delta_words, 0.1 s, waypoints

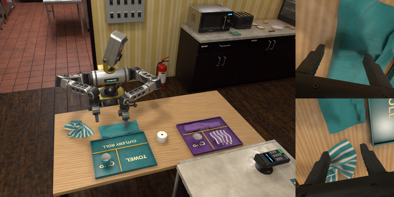R -302 1021 1184, -2 100 7, 30 7 -95, 56. L -122 1148 1282, 0 100 0, 29 0 -96, 72. Base. Camera 1178, 2 58 81, 100 -4 0

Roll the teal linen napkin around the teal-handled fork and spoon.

R away 1 tipaway 1 L down 8 tipaway 1
